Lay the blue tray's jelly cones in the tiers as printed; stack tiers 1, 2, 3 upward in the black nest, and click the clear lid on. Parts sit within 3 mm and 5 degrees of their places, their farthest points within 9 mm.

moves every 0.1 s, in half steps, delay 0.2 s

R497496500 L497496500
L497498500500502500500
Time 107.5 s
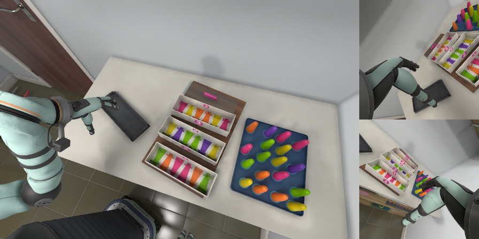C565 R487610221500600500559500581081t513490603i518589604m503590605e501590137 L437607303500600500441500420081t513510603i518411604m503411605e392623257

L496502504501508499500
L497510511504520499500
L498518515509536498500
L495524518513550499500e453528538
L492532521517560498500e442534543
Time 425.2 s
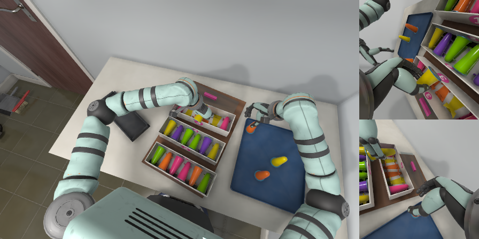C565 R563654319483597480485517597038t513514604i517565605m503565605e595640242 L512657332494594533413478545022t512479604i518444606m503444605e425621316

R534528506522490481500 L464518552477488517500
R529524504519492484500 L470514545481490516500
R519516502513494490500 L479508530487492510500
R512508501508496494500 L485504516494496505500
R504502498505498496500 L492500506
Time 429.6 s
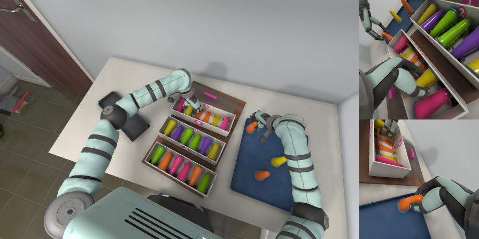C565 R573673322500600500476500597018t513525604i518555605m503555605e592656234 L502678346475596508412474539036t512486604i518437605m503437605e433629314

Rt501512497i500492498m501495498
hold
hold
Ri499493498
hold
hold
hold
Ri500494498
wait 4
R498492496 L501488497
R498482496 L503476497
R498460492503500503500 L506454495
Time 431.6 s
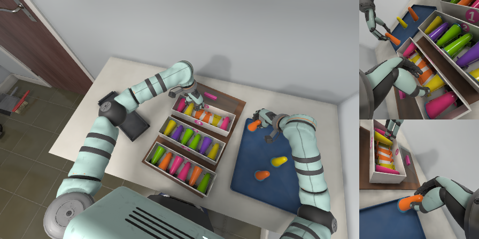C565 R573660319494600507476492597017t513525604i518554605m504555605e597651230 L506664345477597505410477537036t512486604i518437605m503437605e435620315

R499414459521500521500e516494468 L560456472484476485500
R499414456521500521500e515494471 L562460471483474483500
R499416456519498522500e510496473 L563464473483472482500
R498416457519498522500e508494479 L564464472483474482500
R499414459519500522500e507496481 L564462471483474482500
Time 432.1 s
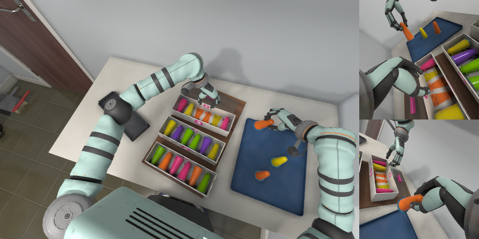C565 R573637308475594525480470593017t513525604i518554605m504555605e602649221 L523652338490599488402493518036t512486604i518437605m503437605e443617314

R499416459519500522500 L563464471483474482500
R497416460521500521500 L564464471483474482500
R497418460521500521500 L562464471483474483500
R498424461518500520500e501500497 L556466474486476484500
R498438468515500517500 L545472477489480485500
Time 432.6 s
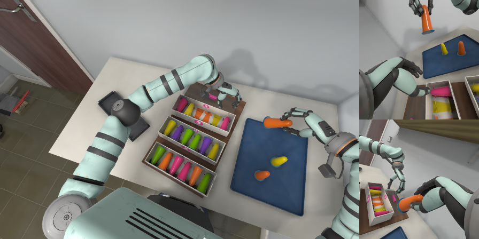C565 R572613298457580541488449585017t513525604i518554605m504555605e604647215 L542642330511595471401510493036t512486604i518437605m503437605e450616311

R497456479510498511500 L532480483490486489500
R496472486507498506500 L517486490495492494500
R497484493503500503500 L506492495498496496500
L500496496
Le502496499
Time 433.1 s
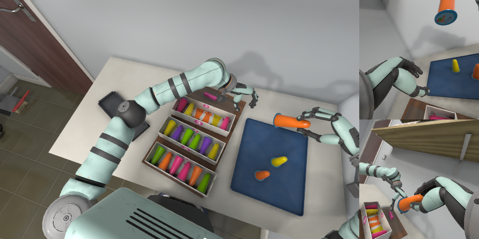C565 R572601292448570549494440579017t513525604i518554605m504555605e604647214 L553637325524591465404517478036t512486604i518437605m503437605e453616310

R497496499501500502500
hold
hold
hold
hold
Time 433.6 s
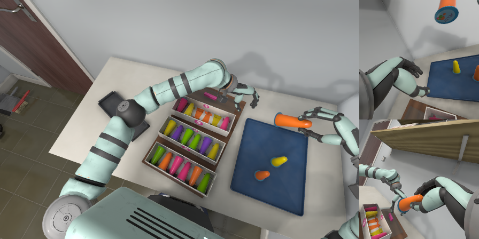C565 R572600292447569549495439579017t513525604i518554605m504555605e604647214 L553637325525591465404518478036t512486604i518437605m503437605e453615311

hold
L495498498
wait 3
R493502503503500497500 L498488496496498500500t501500500i500498500m500498500
R487508510505500491500 L499476494492496497500
R478516524508502485500 L500460491485494496500
R470524536515502480500 L501444488479490497500
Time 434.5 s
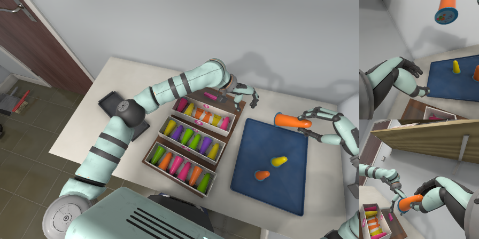C565 R571601293448569550494438579017t513525604i518554605m504555605e604648215 L553635325525590464404517477037t512486604i518436605m503436605e452614311

R466532545519502474500e464544545 L504430485471488496500
R463538548520504471500 L508426483469488495500
R466532545517504475500 L510442478473488495500
R471524533513502481500 L510462473478490495500
R481514520509502487500 L511480475485494496500
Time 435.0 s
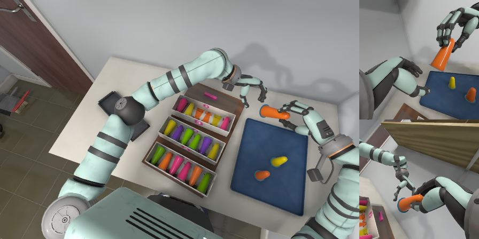C565 R564611304465571562481430569017t513525604i518554605m504555605e595658225 L556619321533578447408514464038t512486604i518435605m503435605e454608310

R489506510506502493500 L509496481492496497500
R495502504503500497500 L505502487
L498502492
hold
L497498497
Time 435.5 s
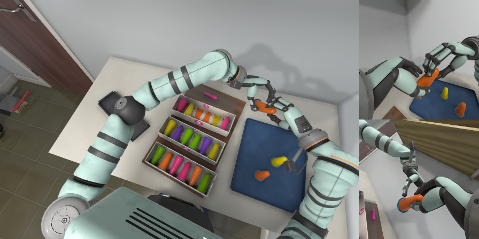C565 R561614309472570566475428565017t513525604i518554605m504555605e592661227 L559617316537572441410512458038t512486604i518435605m503435605e454609310

hold
hold
R497496497
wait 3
Lt500495500i500505500m500505500
L497498497
Lt500495500i500505500m500505500
L497498497t500496500i500505500m500505500
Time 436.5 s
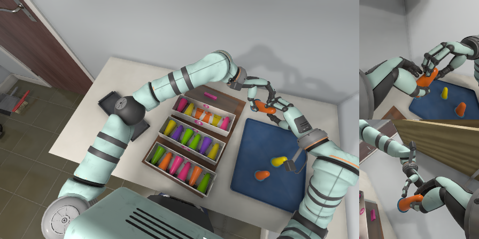C565 R561614309472570566475428565017t513525604i518554605m504555605e592661227 L559617316537572441410512458034t512484604i518438605m503437605e454609310

Lt500496500i500505500m500505500
Lt500496500
Rt501509498i500495499m500496499 Lt500497499i500502499m500500499
R497494499t500503500i500498500m500499500 Lt501493498i500504499m500501499
Rt500499500i500501500m500501500 L497496497t501488497i500507498m500503499
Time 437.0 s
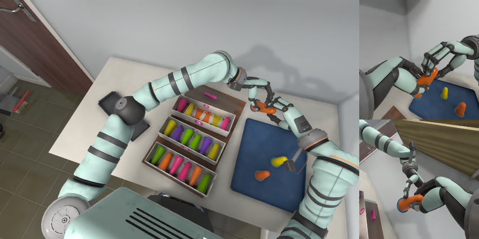C565 R561614309472570566475428565017t513525604i518554605m504555605e592661227 L559617316537572441410512458024t513480605i518443606m503443606e454609310

Rt500499500i500501500m500501500
Rt500499500i500502500m500502500 Li499508498m500505499
Rt500498500i500503500m500503500
R497494497t500493500i500506500m500506500 Lt501489497i499509498m501506498
R499492494t500490499i499508500m500507500 Li500508498
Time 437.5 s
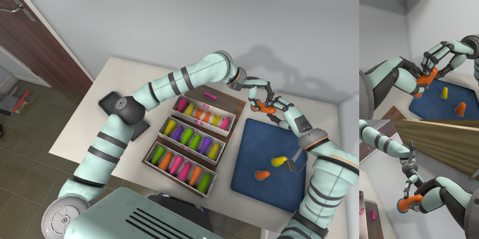C565 R561614309472570566475428565021t513523605i519556605m504557605e592661228 L559617316537572441410512458022t513478604i518444605m503443605e454609310

R501488488t500493499
R504482480499500498500 L496498500500502500500
R509480472497500497500 L492500502503504501500
R511492466494496496500e515488480 L483508506508508503500
R510508464490494493500e512494474 L474518510511512506500
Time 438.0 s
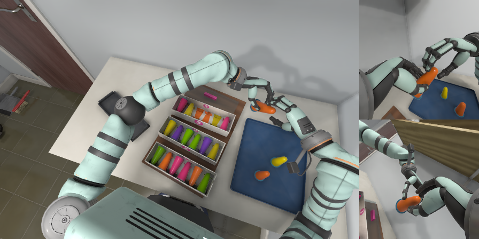C565 R562611306473570566475429566037t513514604i518564605m504564605e596657225 L558617316536572441409512459022t513478604i518444605m504443605e454609310

R506524466485494492500 L467526515516518506500
R507536468482494491500 L461532520519524509500
R507542468482492489500 L457536522520526510500
R505546469482492489500 L457538522522526510500
R505546469482492489500e507500468 L457536522522524510500
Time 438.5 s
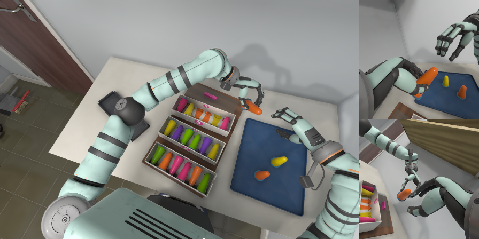C565 R566618297475579555467439572038t513514604i518564605m504564605e600656215 L550625321522582447404511476022t513478604i518444605m504443605e453612310

R505544469482492489500e506500471 L456536520522524510500
R505544469481492487500e506496471 L456536520522526510500
R505546469481492487500 L456536520520526510500
R505546469482492489500 L456538520520526510500
R506546471482492489500 L456538520522526510500
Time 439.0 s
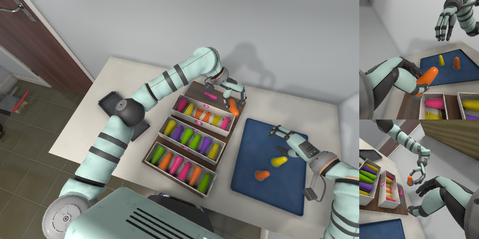C565 R568632288481590539455457578038t513514604i518564605m504564605e602655205 L539637328504592462400505502022t513478604i518444605m504443605e452614310

R506546471482492489500 L456538520522526510500
R505546469480492490500e502496477 L455538521522524510500
R507546468481492487500e501496479 L456538520522524510500
R505546469481494487500e501494479 L456540520522526510500
R505546469482494489500 L456538518520526510500
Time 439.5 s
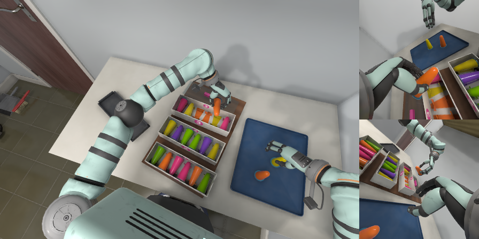C565 R571646279488597521446476580038t513514604i518564605m504564605e602654197 L527649335488598482404493525022t513478604i518444605m504443605e450617312

R505544469482492489500 L456536518520524510500
R505540473482492491500 L461534516519522509500
R503534479485494492500 L466528516517520508500e488506503
R501524484490496493500 L474520510511514506500
R501512488496498495500 L485510505506508504500
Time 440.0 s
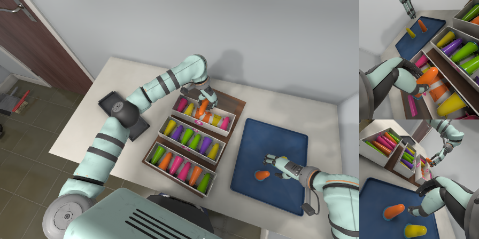C565 R573659271497600504439495579038t513514604i518564605m504564605e603653191 L516660341478597505413478544022t513478604i518444605m504443605e445620313

R499502494497500497500 L492502502503504501500
R498498496
hold
hold
hold
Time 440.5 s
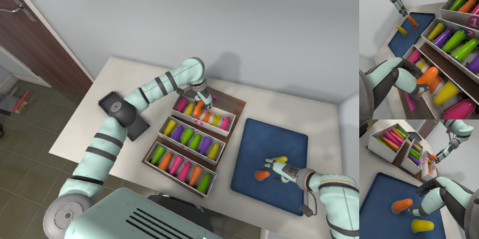C565 R574662269500600500438500578038t513514604i518564605m504564605e603652190 L513662343476597510416474548022t513478604i518444605m504443605e444621313

hold
hold
L498496496
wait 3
R497506499t499505501i500495500m500495500 L497504499
R497516499 L497514499502500499500
R497528497i500495500m500495500e483532501 L497532497
R495536498t500502500i500498500m500499500 L497546497
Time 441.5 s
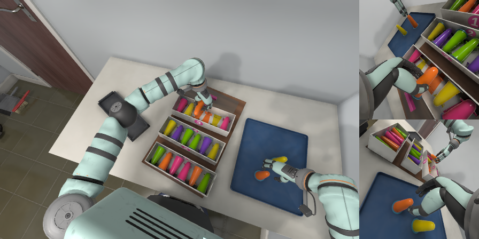C565 R574664269500600500438500578032t513517605i518561605m504561605e602654189 L513664343477597511416474548022t513478604i518444605m504443605e444622313

R496534500t501507498i500495499m500497499 L497550499
R497524499t500502500i500499500m500499500 L499546498
R499512498 L498534496
L497518497
R497498497t500499500 L497506497
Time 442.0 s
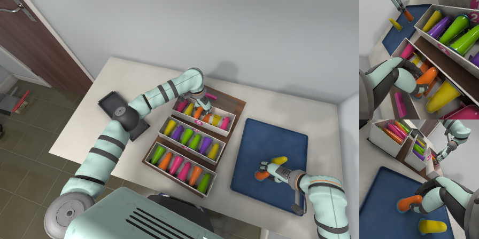C565 R574673269500600500438500578024t513521605i518557605m504558605e598660188 L514677343477597511416474548022t513478604i518444605m504443605e444629312

L497500497
hold
Lt502488497m499504499
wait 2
Lt499508500i500497499m501497499
Lt499509500
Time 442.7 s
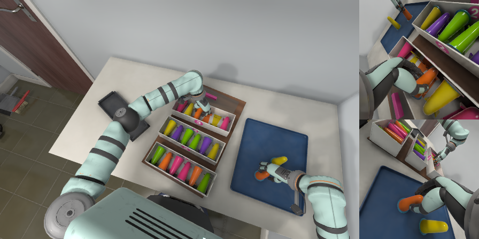C565 R573673269500600500438500578025t513520605i518558605m504558605e598661188 L513678343477597511416474548022t513479604i518445605m503444605e444630312

Lt499510500i499497499m502497499
Li499494500m501495500
R497496499 Lt500501500i500494501m500495501
Lt500498500i500496501m499497501
hold
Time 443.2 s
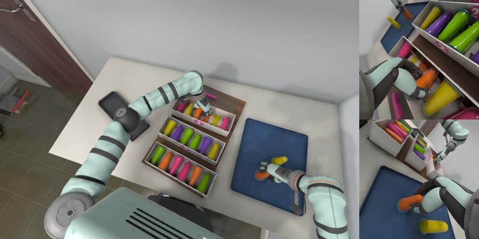C565 R573673269500600500438500578025t513520605i518558605m504558605e598661188 L513678343477597511416474548038t512489604i517439604m505438604e444630312

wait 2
Rt500505500i500495500m500495500
R497498499
Rt500505500i500495500m500495500
R499498498t500501500i500499500m500499500
Rt500506498i500497499m500498499
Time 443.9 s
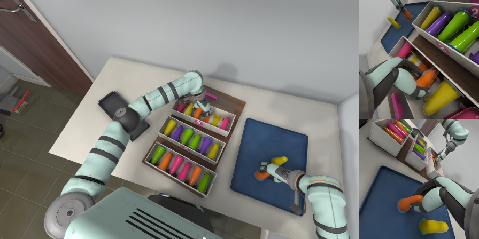C565 R573673269500600500438500578019t513523605i518555606m504555606e598661188 L513678343477597511416474548037t512486604i517437605m504437605e444630312

Rt501511497i500494498m500497498
Rt502513496i500492497m500496498
hold
Rt501511497i499493498
Ri499494498
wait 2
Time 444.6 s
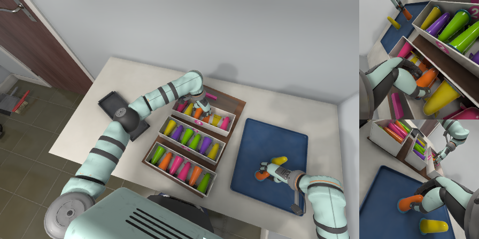C565 R573673269500600500438500578017t513524604i518554605m503554605e598661188 L513678343477597511416474548037t512486604i517437605m504437605e444630312

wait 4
R497488499 L500488496
R496480500 L502476495
R489468510498500505500 L502454495
R481460522497500512500 L503438492
R470458536494500520500e514482558 L502434481504504494500
R463462548490500527500e509488571 L500442467508508488500
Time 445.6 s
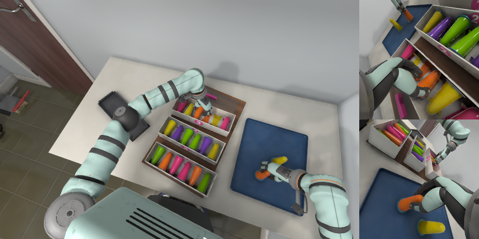C565 R572668271497600499438499578017t513524604i518554605m503554605e601656192 L514671342477597511416474548037t512486604i517437605m504437605e444625313

R455466556489500529500e503492578 L499458454512512483500
R453468559490500531500e495500579 L497474442515516480500
R452468562491500533500 L497484433515520475500
R452470562489500534500 L498488428516520473500
R452472562489500534500 L498490428516520473500
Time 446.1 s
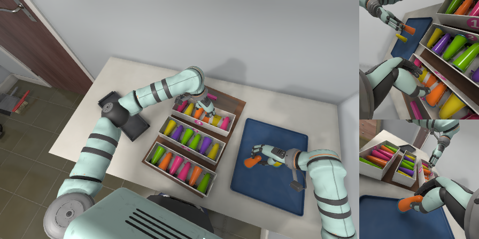C565 R561659285471595489439491579017t513525604i518553605m503555605e601654212 L516660331493597524418481554037t512486604i517437605m504437605e431626315

R450470563491502533500 L498492428517520475500
R449470561491502533500 L497494431517520475500
R451472560490500536500e458516570 L497494431516520473500
R451474560490500536500 L498494428516520473500
R451474560491502533500 L498494430517520475500
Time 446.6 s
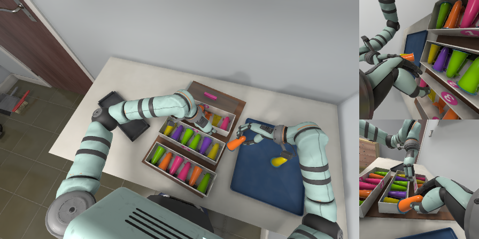C565 R547651302443580479443481580017t513525604i518553605m503555605e594655231 L516658312522590538426490567037t512486604i517437605m504437605e421636313

R455476554491502528500 L498494439516518477500
R462480546492502526500 L498494448513516481500
R473486532495502518500 L500496462508512485500
R482490519498500510500 L500496476505508491500
R490492507498500505500 L499496487503504497500
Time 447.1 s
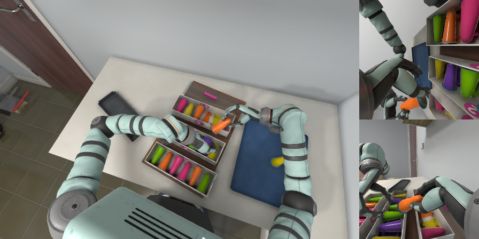C565 R535645317424559473450474582017t513525604i518553605m503555605e584656245 L517656296547576545436494577037t512486604i517437605m504437605e417645310

L499498494
R499496498
hold
R499498498
hold
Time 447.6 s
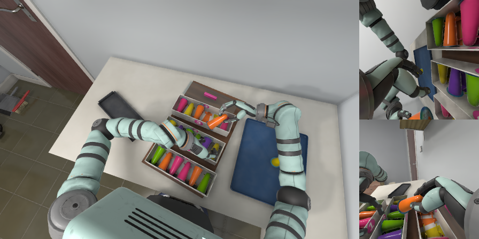C565 R533644319422556472451473583017t513525604i518553605m503555605e583656246 L517656294550574545438495578037t512486604i517437605m504437605e417646310

hold
hold
hold
L500498500
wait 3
R496494491499502498500 L500488500503498501500t501500500i500498500m500498500
R492494484495502494500 L502478504505496502500
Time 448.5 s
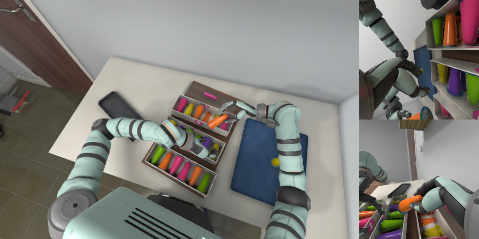C565 R533644319422556472451473583017t513525604i518553605m503555605e583656246 L518656294550574545438495578037t512486604i517437605m504437605e417646310

R487492473490502487500 L507464510510496507500
R483488464485504483500 L510452517513494509500
R481490460483506482500 L515456522513492509500
R483492464486504484500 L516470526513492509500
R488492475490502489500 L514486525510494507500
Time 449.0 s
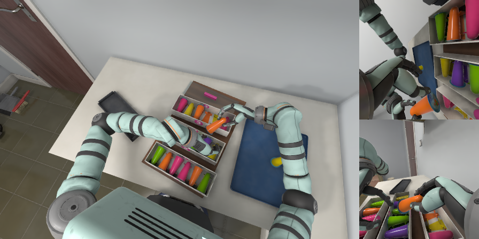C565 R531643313428562469451486586017t513525604i518553605m503555605e589653242 L519648298544573553435485575039t513486604i517435605m504435605e423634314

R494494487495502494500 L511496519
R497494495497500497500 L505500511
R497496497 L502502504500500500500
R497496497
hold
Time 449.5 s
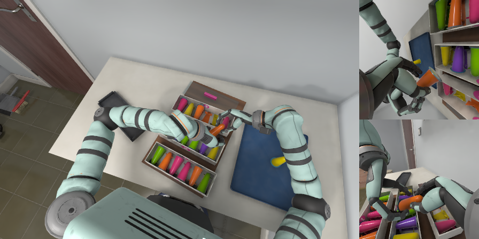C565 R529642308432565466452496588017t513525604i518553605m503555605e591650241 L523647304539571558434478572039t513486604i517435605m504435605e426631314

hold
hold
Lt500495500i500505500m500505500
L498498501i500510500m500510500
Lt500495500i500504500m500504500
Lt500496500i500504500m500505500
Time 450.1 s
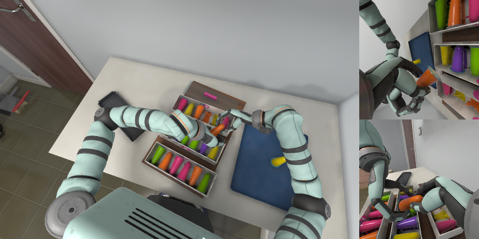C565 R529642308432564466452496588017t513525604i518553605m503555605e591650241 L523647304539572558434478572032t513483604i517439605m504439605e426632314

Lt500497500i500503500m500503500
Lt500497500
Rt501508498i500496499m500497499 Lt500498500i500501500m500500499
Rt500503500i500499500m500499500 Lt501493499i500503499m500501499
R499496498t500499500i500501500m500501500 L499496498t501489497i500506498m500503499
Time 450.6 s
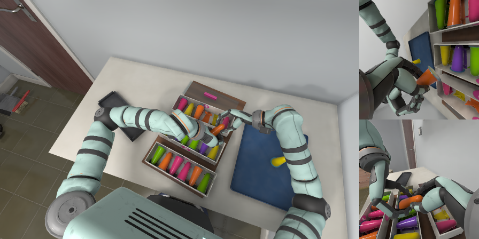C565 R529642308432564466452496588017t513525604i518553605m503555605e591650241 L523647304539572558434478572026t513481605i517443605m504443605e426632314

Rt500499500i500501500 Lt501489497i500507498
Rt500498500i500502500m500502500 Lt501489497i500508498m500505499
Rt500498500i500503500m500503500
R499494498t500494500i500506500m500506500
R503492501t500492500i500508500m500507500 Lt500489498i500508498
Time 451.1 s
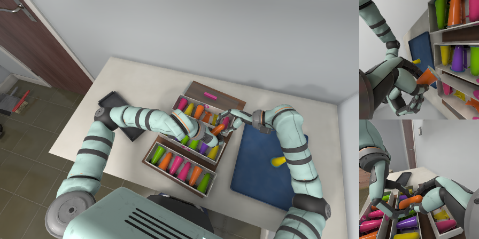C565 R529642308432564466452496588022t513523605i518556605m503557605e591650241 L523647304539571558434478572023t513479604i518443605m504443605e426632314

R508488503t500493500
R519478507i500504500 L497496499501498502500
R531472510502500499500 L497498503499496503500
R545474508504498494500e505478506 L500504513492494506500
R556484498508496488500 L499508522487488510500
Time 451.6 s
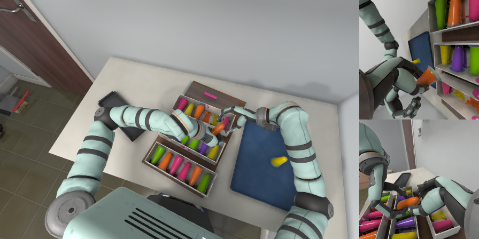C565 R533638310432565466452495588037t513515605i518564605m503564605e593646242 L523647304538572558433478571023t513479604i518443605m504444605e426631314

R567500482513494481500 L500510533484482514500
R572514469516492477500 L502514539481480516500
R574526459518492472500 L501516541477478517500
R574534455519490469500 L501516544477478517500
R574534455519490469500e521508451 L501516546477476517500
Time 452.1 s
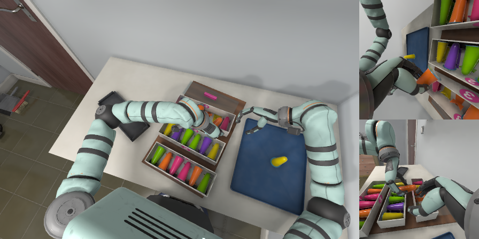C565 R553641305447580472446494584037t513515605i518564605m503564605e599642234 L523652314518585549425480563023t513479604i518443605m504444605e429627315

R574534455519490469500 L501516546478476519500
R574538455521488468500 L500518547478478519500
R574536455519488469500 L501516544478478519500
R576536454519490469500e505518445 L499518545478476519500
R573536453519490469500e500526447 L501518544479478516500
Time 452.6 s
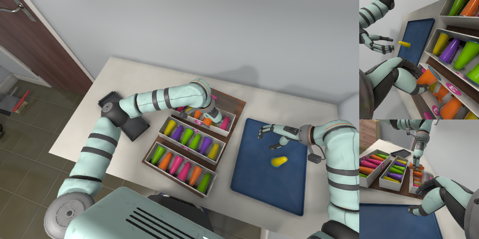C565 R575652293475596485437495577037t513514605i518564605m503564605e604645218 L523658326493595530416478550023t513479604i518443605m504444605e438623314

R565534459518492472500 L500514538483482515500
R553528467513492476500 L497510528485486511500
R537518474509494482500 L498506519492490506500
R521510484507498490500 L498502510497494503500
R507502492502498495500
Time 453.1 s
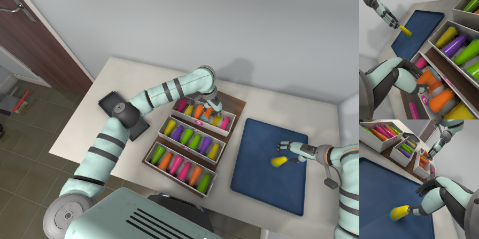C565 R593662284498600499431499572037t513514605i518564605m503564605e604650205 L523662335477597511412475540023t513479604i518443605m504444605e447621312

R501498497
hold
hold
hold
hold
L495496498
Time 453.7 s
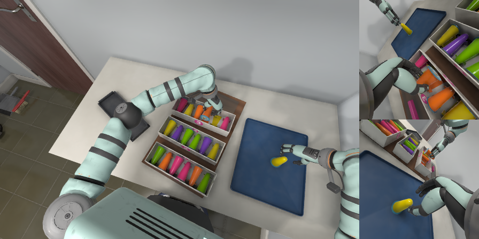C565 R594662283500600500430500571037t513514605i518564605m503564605e604651204 L523663336476597511412474540023t513479604i518443605m504444605e448621312

hold
hold
hold
R497506497t500506500i500496500m500495500 L497504497
R497516497 L497514497502500499500
R497528499i500496500m500495500 L496532500
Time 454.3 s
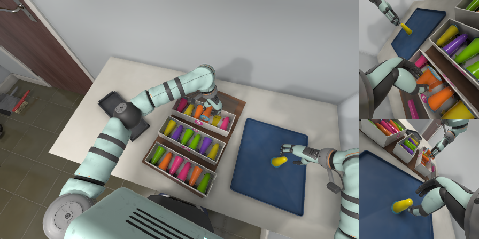C565 R594663283500600500430500571036t513515605i518563605m503563605e604651204 L522663336476597511412474540023t513479604i518443605m504444605e448622312

R497536499t500501500i499500500m500499500e481534502 L496546500503498497500
R497532499t500505499i499498500m500498499 L497548499
R497524499t500501500i500499500m500499500 L497542499502500499500
R497512497t500502500 L497530499
R497504497t500506499i500497500m500497500 L497516499
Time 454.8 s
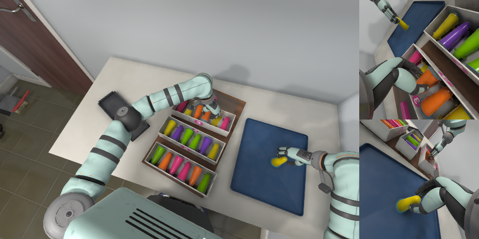C565 R594672283500600500430500571024t513522604i517559605m503558605e600658203 L522675336477597513411474539023t513479604i518443605m504444605e447629311

R497498499t500499500i500499500m501500500 L497506497t502488497
hold
Rm500501500
hold
hold
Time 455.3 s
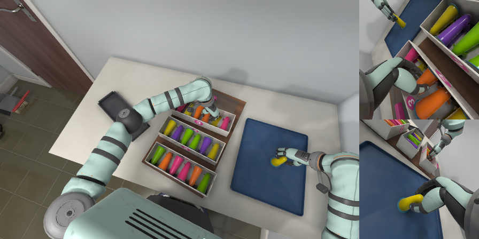C565 R594673283500600500430500571024t513522604i518558605m504558605e600658203 L522678336477597513411474539023t514479604i518443605m504444605e447630311

Lt498508500i500497500m500496500
Lt498509500m500497499
Lt498510500i499497499m500497499
L497498499i499497500m500496500
Lt500501500i500496500m500496501
Lt500498500
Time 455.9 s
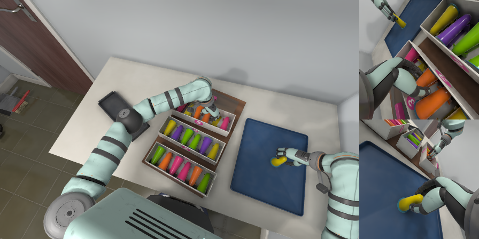C565 R594673283500600500430500571025t513521604i518558605m503558605e600658203 L522678336477597513411474539036t512488604i517440605m504440604e447630311

Lt500497500
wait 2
R497498499t500505500i500496500m500495500
hold
Ri500496500m500495500
Rt500501500i500501500m500499500
